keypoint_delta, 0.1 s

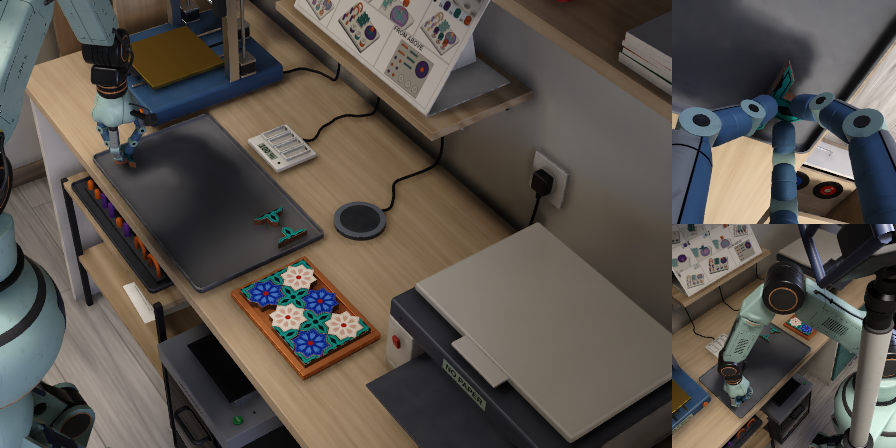R -405 1331 1631, 0 100 0, -87 0 -49, 12, tips 0 -14 147, 12 7 148, -12 7 148. Base. Camera 1372, 2 68 73, 100 -3 0

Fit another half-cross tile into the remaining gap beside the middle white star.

R500487500489500494511500506t500506497i491495495m509495495 B500500500
